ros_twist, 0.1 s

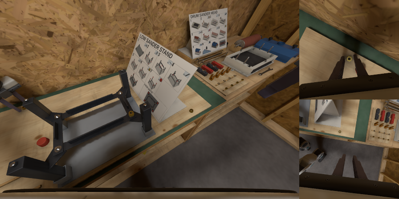R 367 -339 286, 23 -7 -97, 49 -85 18, 27. L 495 688 29, 8 19 -98, 92 -40 0, 34. Base. Head 0 50. Camera 147 0 504, 64 0 -77, 0 -100 0

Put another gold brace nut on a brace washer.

right_twist: {linear: {x: 0.000, y: 0.000, z: 0.000}, angular: {x: 0.00, y: 0.00, z: 0.00}}
right_gripper: {position: 0.027}
left_twist: {linear: {x: 0.000, y: 0.000, z: 0.000}, angular: {x: 0.00, y: 0.00, z: 0.00}}
left_gripper: {position: 0.011}
cmd_vel: {linear: {x: 0.000, y: 0.000}, angular: {z: 0.00}}
head: {pan: 0.00, tilt: 0.00}
